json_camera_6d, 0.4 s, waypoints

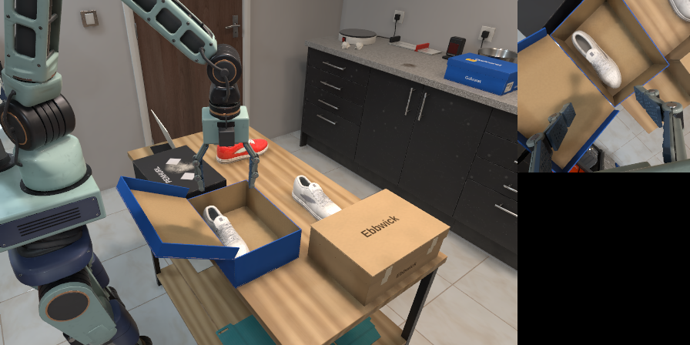R -75 23 880, -3 82 58, 99 -5 12, 104. Base. Camera 762, 2 -84 -53
{"arm": {"position": [-0.075, 0.023, 0.880], "rotation": [-0.129, -0.575, 0.808, 0.991, -0.050, 0.123], "gripper": 0.104}, "base": [0.000, 0.000, 0.000]}

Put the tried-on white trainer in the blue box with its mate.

{"arm": {"position": [-0.029, 0.009, 0.944], "rotation": [0.374, -0.601, 0.707, 0.926, 0.201, -0.319], "gripper": 0.104}, "base": [0.000, 0.000, 0.000]}
